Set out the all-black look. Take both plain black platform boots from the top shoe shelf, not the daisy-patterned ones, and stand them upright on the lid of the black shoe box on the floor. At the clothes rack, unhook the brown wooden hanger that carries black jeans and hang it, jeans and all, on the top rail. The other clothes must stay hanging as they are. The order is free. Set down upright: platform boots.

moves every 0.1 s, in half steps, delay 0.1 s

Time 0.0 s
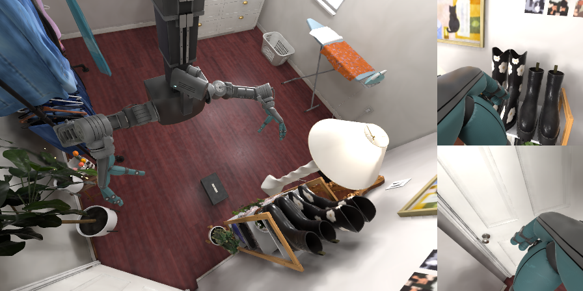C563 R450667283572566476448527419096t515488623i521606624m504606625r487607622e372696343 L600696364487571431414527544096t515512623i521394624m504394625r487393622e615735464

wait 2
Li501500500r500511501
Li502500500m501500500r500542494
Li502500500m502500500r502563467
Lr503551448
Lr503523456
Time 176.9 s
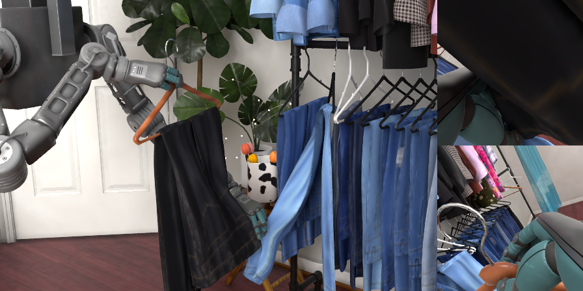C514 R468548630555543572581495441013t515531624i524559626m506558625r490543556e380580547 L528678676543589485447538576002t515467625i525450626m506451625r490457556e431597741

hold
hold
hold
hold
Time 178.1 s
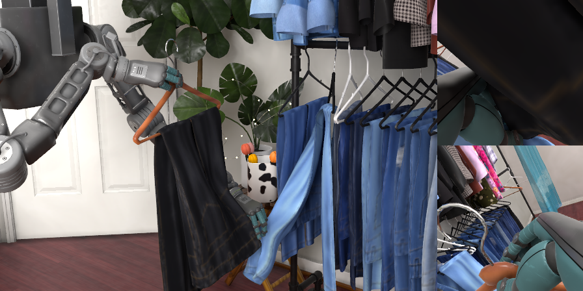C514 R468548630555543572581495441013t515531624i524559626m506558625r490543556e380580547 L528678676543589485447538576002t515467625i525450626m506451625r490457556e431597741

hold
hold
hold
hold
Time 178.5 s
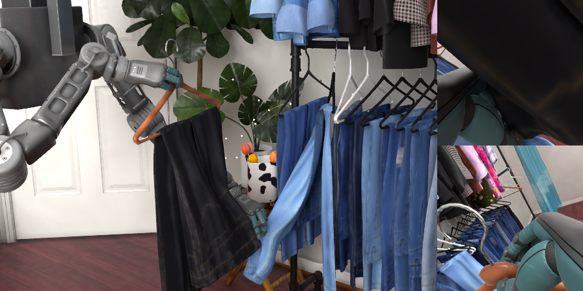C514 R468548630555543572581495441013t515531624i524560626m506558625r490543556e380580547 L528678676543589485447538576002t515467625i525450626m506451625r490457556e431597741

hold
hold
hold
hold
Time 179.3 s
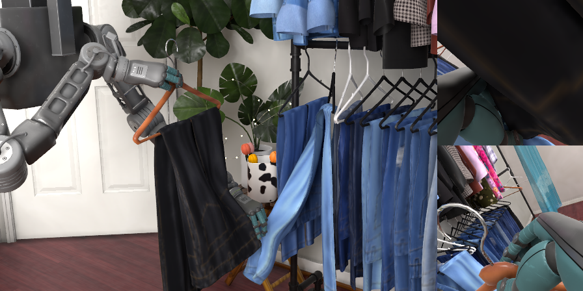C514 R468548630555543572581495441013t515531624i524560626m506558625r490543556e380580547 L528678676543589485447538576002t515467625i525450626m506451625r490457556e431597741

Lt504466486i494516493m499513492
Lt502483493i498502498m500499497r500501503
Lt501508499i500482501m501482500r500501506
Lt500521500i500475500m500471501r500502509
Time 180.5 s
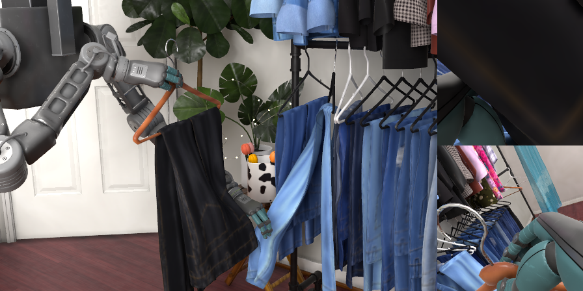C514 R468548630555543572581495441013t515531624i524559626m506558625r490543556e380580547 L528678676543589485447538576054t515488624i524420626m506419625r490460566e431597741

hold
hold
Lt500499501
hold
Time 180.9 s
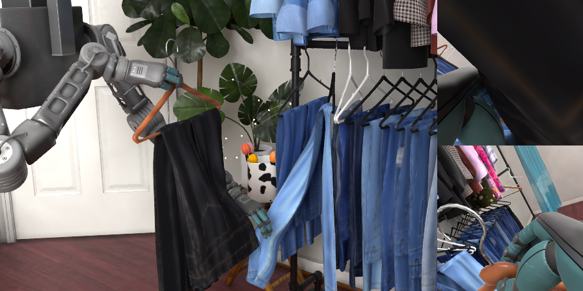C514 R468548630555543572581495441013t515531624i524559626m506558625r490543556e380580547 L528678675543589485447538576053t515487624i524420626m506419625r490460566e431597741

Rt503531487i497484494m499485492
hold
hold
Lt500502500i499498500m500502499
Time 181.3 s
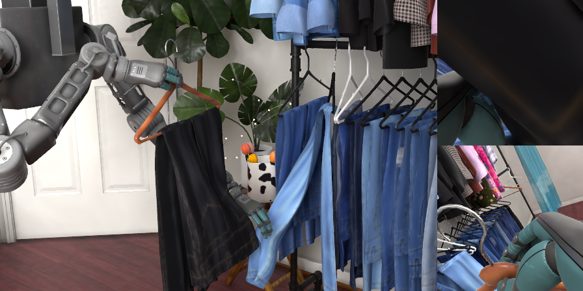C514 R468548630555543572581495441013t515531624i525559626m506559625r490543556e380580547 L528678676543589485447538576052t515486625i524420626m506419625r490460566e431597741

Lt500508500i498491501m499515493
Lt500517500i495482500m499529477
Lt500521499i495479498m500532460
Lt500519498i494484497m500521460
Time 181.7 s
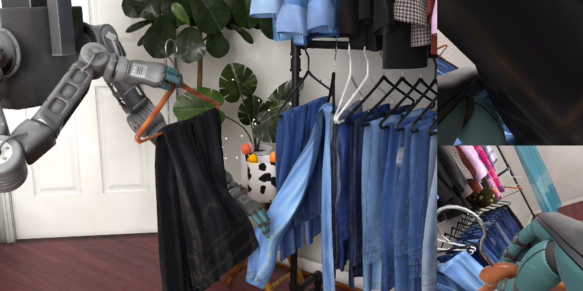C514 R468548630555543572581495441013t514531624i525559626m506559625r490543556e380580547 L528678675543589485447539576058t515497625i521406626m506443609r490460566e431597741

L502500501m501508478
Lt499506498m501501490
Lt499503499i499500500m500500495
Lt499503499
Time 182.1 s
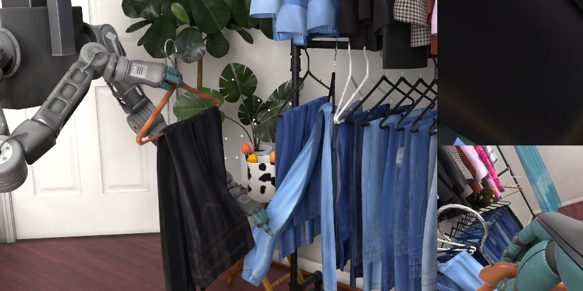C514 R468548630555543572581495441013t514531624i525559626m506559625r490543556e380580547 L528678676543589485447538576072t515512623i516394624m506456577r490460566e431597741

Rt505531487
Lt500498501i500503501
hold
Lt500496501
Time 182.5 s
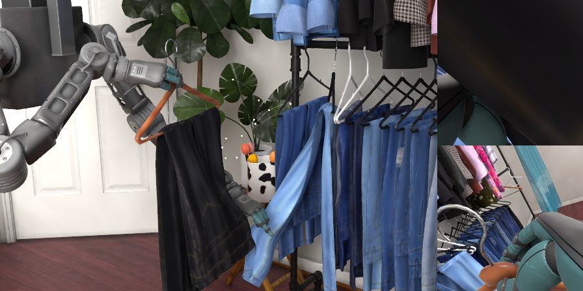C514 R468548630555543572581495441013t515531624i525559626m507559625r490543556e380580547 L528678676543589485447538576071t515512623i515396624m506456574r490460566e431597741

hold
Lt499498500
hold
hold
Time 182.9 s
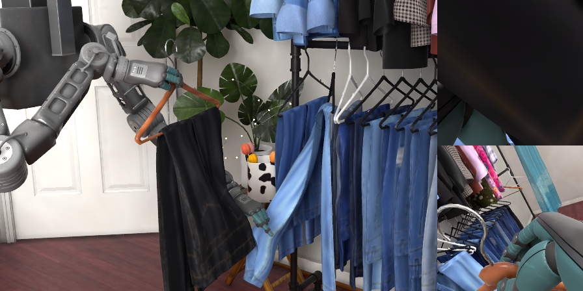C514 R468548630555543572581495441013t515531624i525559626m507559625r490543556e380580547 L528678676543589485447538576066t516508624i515397625m506456574r490460566e431597741

Lt499501500
Lt499502499
hold
hold
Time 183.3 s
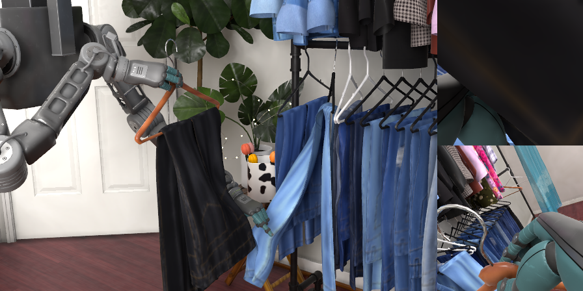C514 R468548630555543572581495441013t515531624i525559626m507559625r490543556e380580547 L528678676543589485447538576067t515508624i515397625m506456574r490460566e431597741

Lt499500499
Lt499498500
Lt500496501
hold
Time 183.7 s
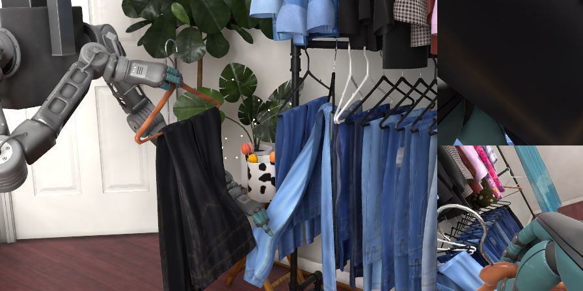C514 R468548630555543572581495441013t515531624i525559626m507559625r490543556e380580547 L528678676543589485447538576066t515507623i515397625m506456574r490460566e431597741

hold
hold
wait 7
Rt506531487i496483493
hold
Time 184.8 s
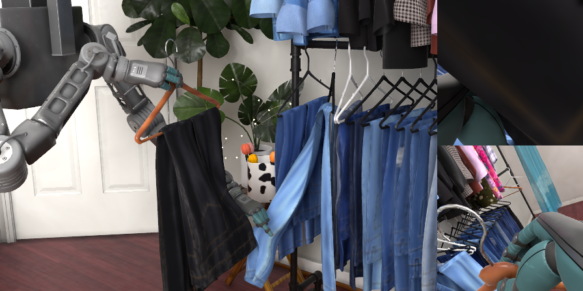C514 R468548630555543572581495441013t515531624i525559626m507559625r490543556e380580547 L528678676543589485447538576063t516504624i515397625m506456574r490460566e431597741

hold
hold
hold
hold
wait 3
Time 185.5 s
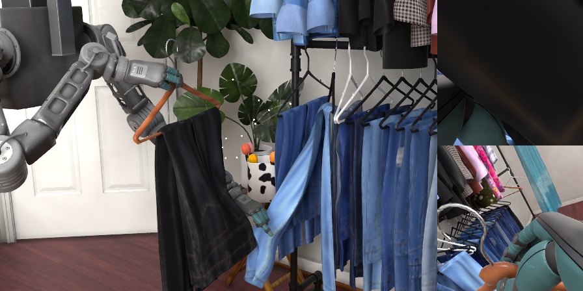C514 R468548630555543572581495441013t515531624i524559626m507558625r490543556e380580547 L528678676543589485447538576063t516504624i515397625m506456574r490460566e431597741

hold
hold
hold
hold
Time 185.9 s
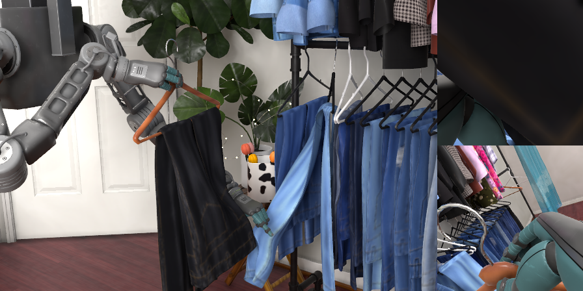C514 R468548630555543572581495441013t515531624i524559626m507558625r490543556e380580547 L528678676543589485447538576063t516504624i515397625m506456574r490460566e431597741

hold
hold
hold
hold
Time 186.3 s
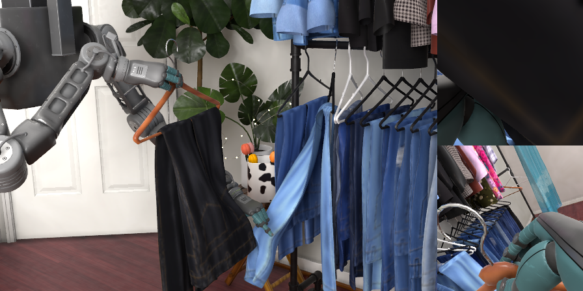C514 R468548630555543572581495441013t515531624i524559626m507558625r490543556e380580547 L528678676543589485447538576063t516504624i515397625m506456574r490460566e431597741

hold
Rt505531487m499486493
hold
hold
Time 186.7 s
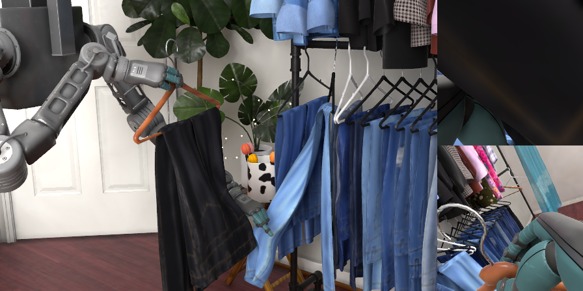C514 R468548630555543572581495441013t515531624i524559626m507559625r490543556e380580547 L528678676543589485447538576063t516504624i515397625m506456574r490460566e431597741

hold
hold
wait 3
Lt499496501i499504501
Lt500492501i500509502m500500499r500500499
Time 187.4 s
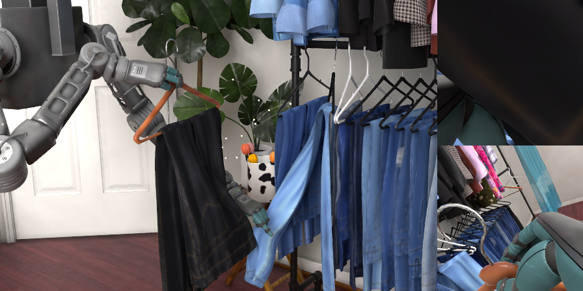C514 R468548630555543572581495441013t515531624i524559626m507559625r490543556e380580547 L528678676543589485447538576063t516504624i515397625m506456574r490460566e431597741

L502502499t500495500i500507500m501500500r500500501
L502502499500502500500i500504500m501500500
Lt499498499i500509499m500500501r500500501
Lt499496500i500505500
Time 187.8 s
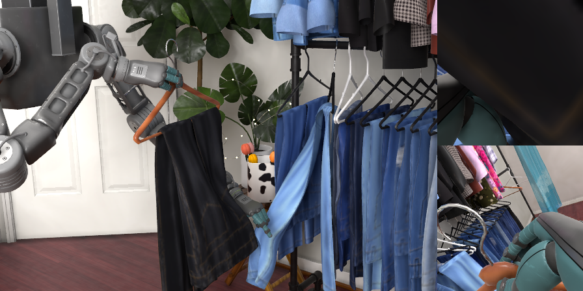C514 R468548630555543572581495441013t515531624i524559626m507559625r490543556e380580547 L528679675543589484448538576052t516498625i515405625m507456574r490460566e431597740

L502502501t499488500i500511500
L502502499502500501500t500496500i500503500
Lt500489500i500511500m500500497r500500498
Lt500494500i500507500m500500499r500500499
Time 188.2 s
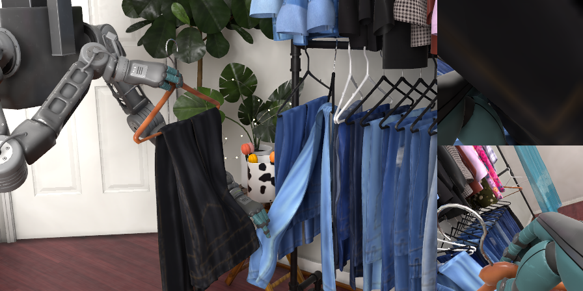C514 R468548630555543572581495441013t515531624i524559626m507559625r490543556e380580547 L529679675543589485448538576039t516490625i515415626m506456575r490460566e431597740

Lt499496500i500505500
L500502500t500487498i501513498m500500498r500500498
Lt500494500i500505500m500500501r500500501
Lt500497500i500504500
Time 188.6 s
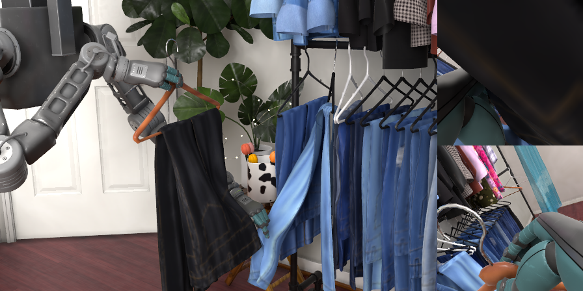C514 R468548630555543572581495441013t515531624i524559626m507559625r490543556e380580547 L529679675543589485448538576027t515482624i515424625m506456573r490460565e432596740

hold
Lt500490498i501511498m500500499r500500499
Lt499498500i499502500m500500501r501500500
Lt500492499i500508499m500500499r500500499
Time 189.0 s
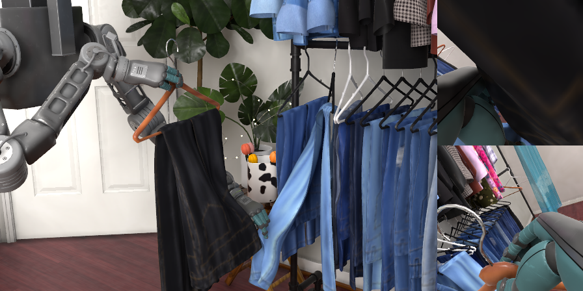C514 R468548630555544572581495441013t515531624i524559626m507559625r490543556e380580547 L529679675543589485448538576019t516477624i516430625m506457574r490460566e432597740

Lt499503501i499496501m500500501r500500501
hold
hold
Lt500502500
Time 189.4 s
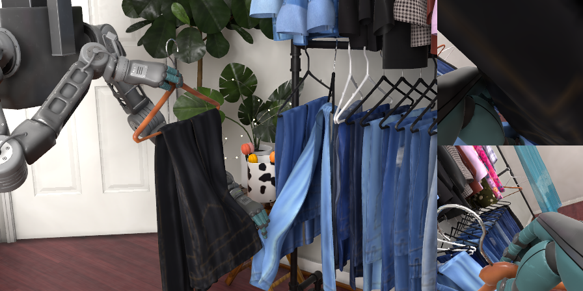C514 R468548630555544572581495441013t515531624i524559626m507559625r490543556e380580547 L529679675543589485448538576015t515474624i515432625m506457574r490460566e432597740

hold
hold
hold
Lt500495500i500505500
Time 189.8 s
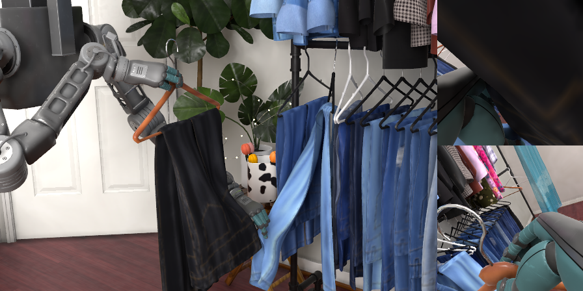C514 R468548630555544572581495441013t515531624i524559626m507559625r490543556e380580547 L529679675543589485448538576018t515476624i515430625m506457574r490460566e432597740

hold
Li500505500
Lt500496500i500505500
Lt500496500i501505500
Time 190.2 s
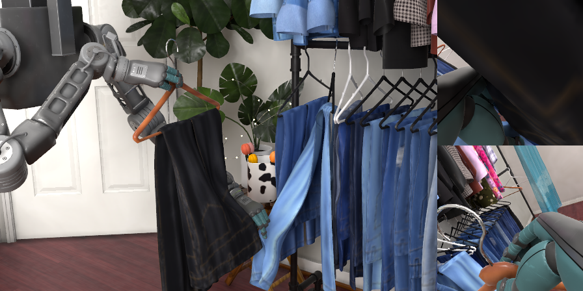C514 R468548630555543572581495441013t515531624i524559626m507559625r490543556e380580547 L529679675543589485448538576011t515472624i515435625m506457574r490460566e432597740

Li501505500
Lt500496500i501505500
Lt499496500i500505500
Lt499496500i500506500
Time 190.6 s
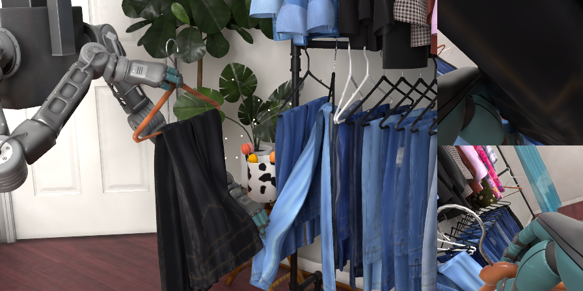C514 R468548630555544572581495441013t515531624i524559626m507559625r490543556e380580547 L529679675543589485448538576005t516468624i516440626m506457574r490460566e432597740

Lt499495500i500506500
Lt500494500i501507499
Lt500493499i501509498
Lt500492499i501509498
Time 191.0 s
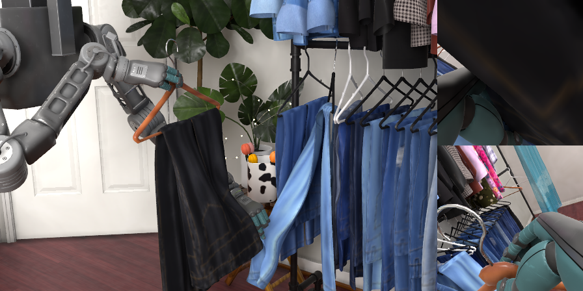C514 R468548630555544572581495441013t515531624i524559626m507559625r490543556e380580547 L529679675543589485448538576001t515466625i516444627m506457574r490460566e432597740

Lt500491498r500500499
Lt501485495i502515495m500500497r500500497
Lt502478492i504521492
Lt503478492i504522491m500500497r500500497
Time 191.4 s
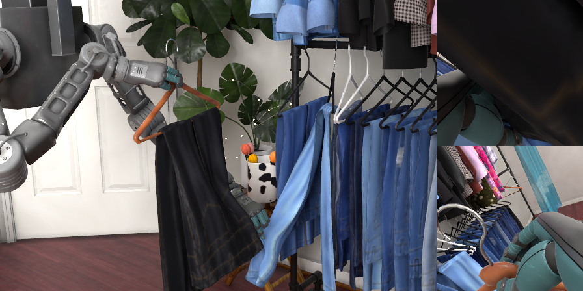C514 R468548630555543572581495441013t515531624i524559626m507559625r490543556e380580547 L529679675542589485448538576000t514465626i516446626m506457574r490460566e432597740

Lm500500497r500500497
Lm500500497
Lm500500497r500500497
Lm500500497r500499497
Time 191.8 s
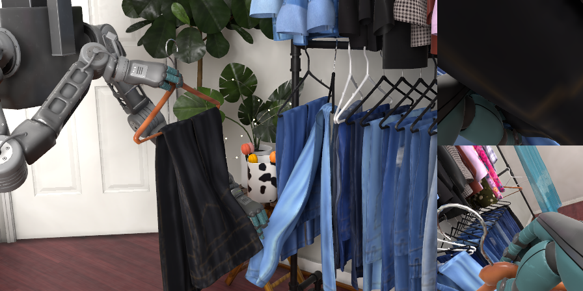C514 R468548630555543572581495441013t515531624i524559626m507559625r490543556e380580547 L529679675542589485448538576000t514465625i517448626m506457570r490460562e432597740

Lm500500497
Lm500500497r500499497
Lm500500497
Lm500499498r500499498
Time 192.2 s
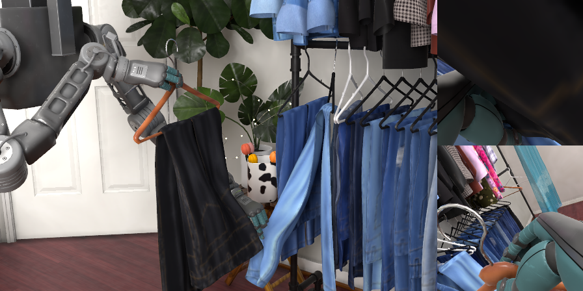C514 R468548630555543572581495441013t515531624i524559626m507559625r490543556e380580547 L529679675543589485448538576000t514465625i517448626m506456566r490459558e432597740

Lm500499498
Lt503476491i504522490m500499499r500499499
Lt505467485i506531484r500499500
Lt505466484i507532483
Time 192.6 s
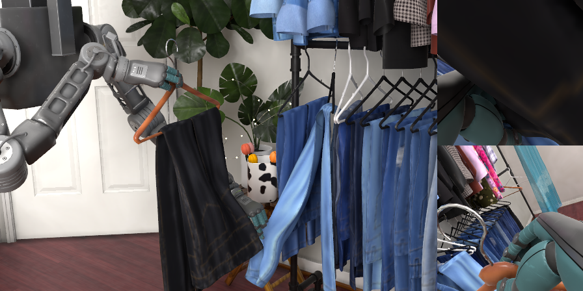C514 R468548630555543572581495441013t515531624i524559626m507559625r490543556e380580547 L529679675543589485448538576000t514464625i517448626m506455563r490458556e432597740

Lt505466484i507533482
hold
Lt505466484
hold
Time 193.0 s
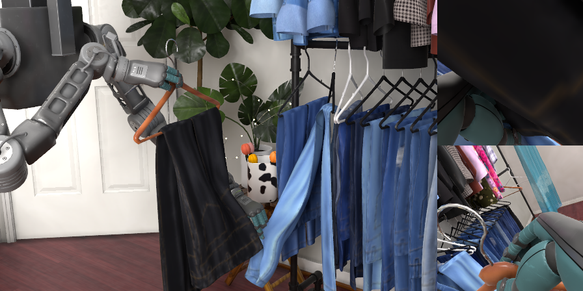C514 R468548630555543572581495441013t515531624i524559626m507559625r490543556e380580547 L529679675543589485448538576000t514464625i516448626m506455563r490457556e432597740

hold
hold
Rt504531487i496482492
hold
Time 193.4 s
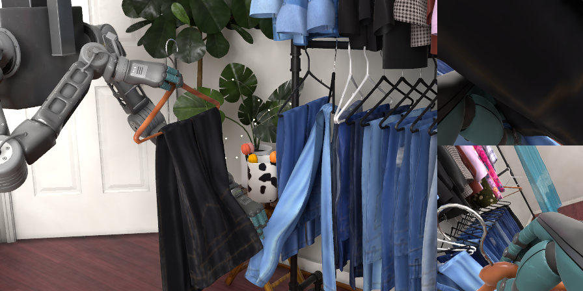C514 R468548630555543572581495441013t515531624i524559626m507559625r490543556e380580547 L529679675543589485448538576000t514464625i516448626m506455563r490457556e432597740

hold
hold
hold
hold
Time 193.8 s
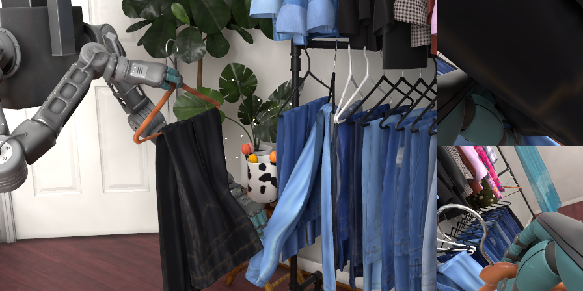C514 R468548630555543572581495441013t515531624i522559625m507559625r490543556e380580547 L529679675543589485448538576000t514464625i516448626m506455563r490457556e432597740

hold
hold
hold
hold
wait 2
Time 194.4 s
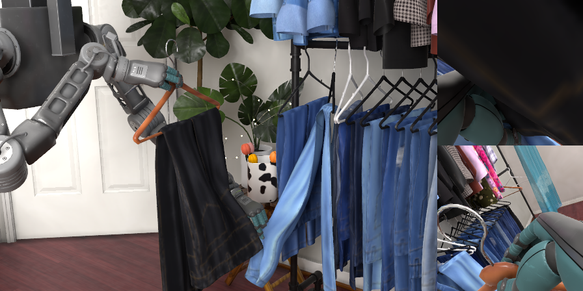C514 R468548630555543572581495441013t515531624i522559625m507559625r490543556e380580547 L529679675543589485448538576000t514464625i516448626m506455563r490457556e432597740

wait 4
Lt504471487i505527486m500500501
Lt502490495i501505497m500501505r500502504
Lt501512499i499484499m500501509r500503507
Lt501518500i498478500m500499507r500501506
Lt501521500i499477499m500500503r500501506
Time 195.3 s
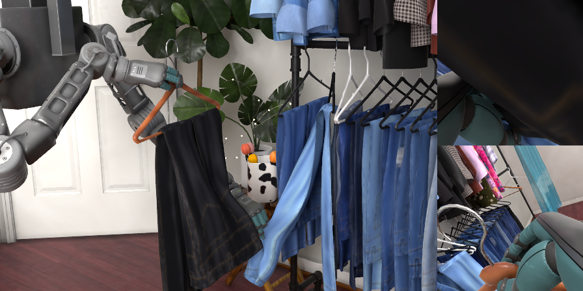C514 R468548630555543572581495441013t515531624i522559626m507559625r490543556e380580547 L529679675543589485448538576000t514464624i516444625m506456568r490459560e432597740

Lt500516500i499488500m500500502
Li500497500m500500502
Lm500500503
L499492504
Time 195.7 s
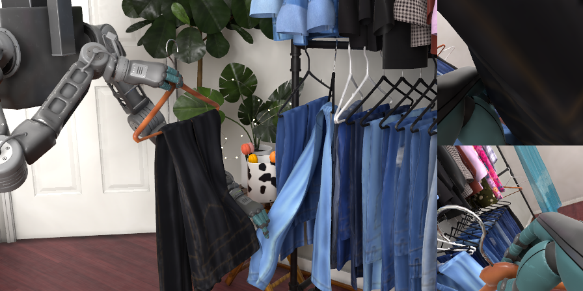C514 R468548630555544572581495441013t514531624i522559625m507559625r490543556e380580547 L529679675543589485448538576031t515486624i515423625m506456573r490460566e432597740

R504496501 L494480509t500502500i500498500m500501501
R507498506 L489466518t499500500
R508498510 L483452526i500497500
R510498511 L480444530t499500500i500497500
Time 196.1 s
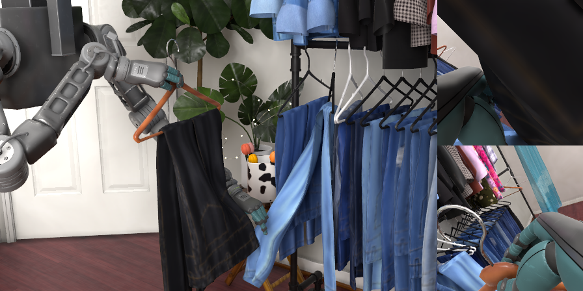C514 R468548631555544572581495441013t514531624i522559625m507559625r490543556e381580548 L527675677543589485448538576034t515488624i515423625m506457574r490460566e432593746

R510496511 L478444529498500499500t500499500i500498500
R510498509 L476438529496498499500
R508498508 L471428530497496497500e504432571
R508498510 L470418534497496497500
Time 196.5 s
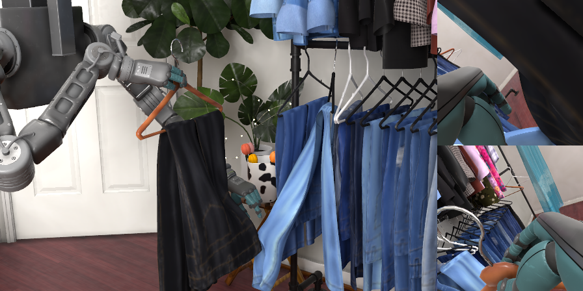C514 R470548633555544572581495441013t514531624i522559625m507559625r490543556e383581550 L522663684543589485447539575034t515487624i515420625m506457574r490460566e434582762

R510498511 L472414536495494497500
R510498509 L470414534495494497500
R508498508 L469416533495494497500
R508496508 L470414534493492494500e495408548
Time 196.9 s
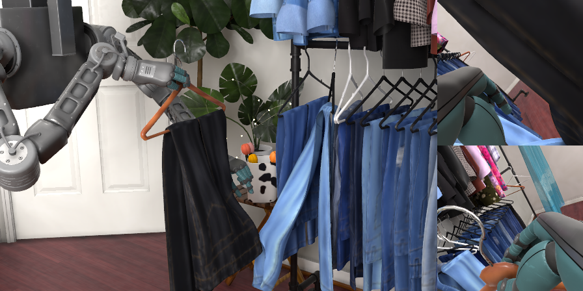C514 R472548636555544572581495441013t514531624i522559625m507559625r490543556e386581552 L516645691546587484445542572034t515487624i515420625m506457574r490460566e433565777

R510498511 L472414536495492495500e510390540
R510498511 L477414531495494495500
R510498509 L480418522495496497500
R509496506t504531487i498483493 L484418514493494496500t500499500e569342475
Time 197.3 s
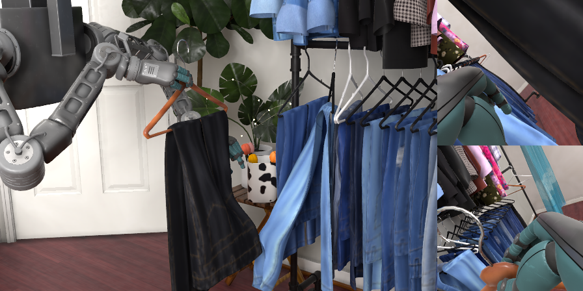C514 R474549638555544572581495441013t514531624i522559625m507559625r490543556e388582554 L510629698550585483443547568034t515487624i515420625m506457574r490460566e435542785

R511496507 L491410510493494494500e555354463
R510496509 L499404510492492492500i500501500e530372464
R508498510 L501404504492492492500e511390468
R508496510 L504402499492494492500t500497500i500503500e496404470
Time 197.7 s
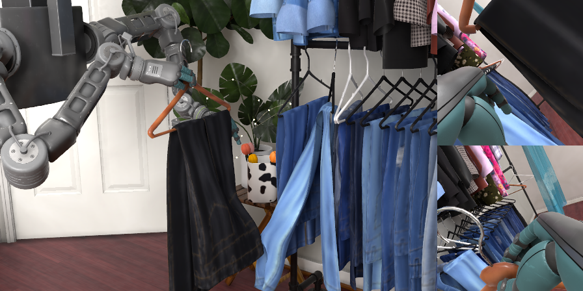C514 R476549640555544572581495441013t514531624i523559626m507559625r490543556e390582556 L507608700554582480442553562033t515487624i515420625m506457574r490460566e447511779

R510500509 L508404494492494492500t500499500i500501500e486412474
R510498509 L510404494492492492500t500499500e478418475
R510498509 L508404494492492492500e469424477
R508498510 L507404496492494492500t500499500e458428481
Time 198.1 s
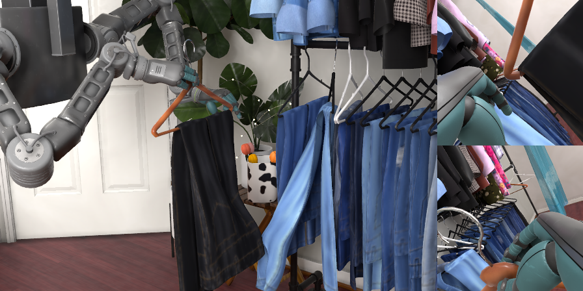C514 R478549642555544572581495441013t514531624i523559626m507559625r490543556e392582559 L508587700560577478443560556031t515485624i515422625m506457574r490460566e445491773

R508496510 L507404496492494492500e451432481
R508496508 L507412496494494492500e449446489
R509496506 L507436496495496495500i500501500e458472501
R505498503 L505470497
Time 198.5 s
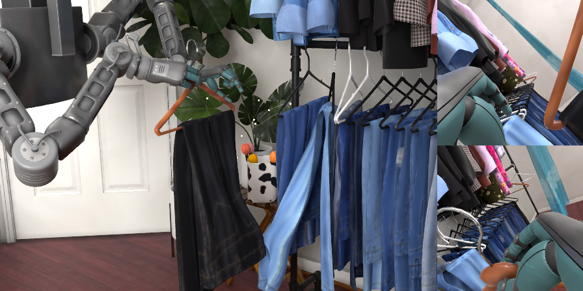C514 R480549645555544572581495441013t514531624i523559626m507559625r490543556e394582561 L509566699565572477444566550030t515484624i515422625m506457574r490460566e435477769

L502494499498500499500
hold
hold
R500496500
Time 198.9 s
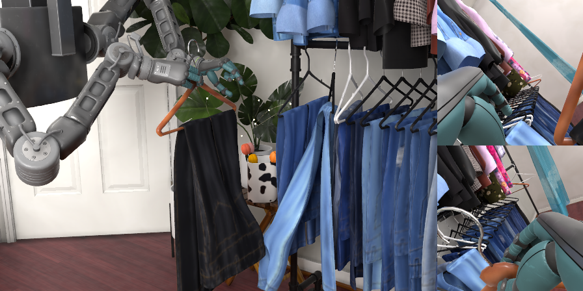C514 R481549645555544572581495441013t514531624i523559626m507559625r490543556e395582561 L510563699566571476444568548030t515484624i515423625m506457574r490460566e432476770

hold
hold
hold
hold
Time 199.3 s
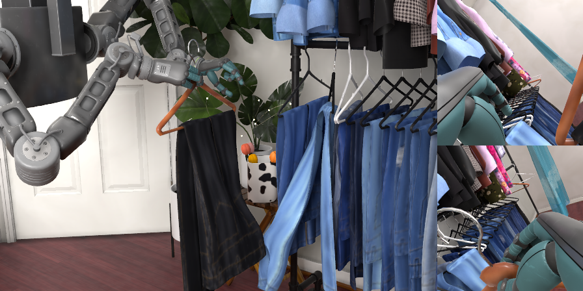C514 R481549645555544572581495441013t514531624i523559626m507559625r490543556e395582561 L510563699566571476444568548030t515484624i515423625m506457574r490460566e432476770

hold
hold
hold
hold
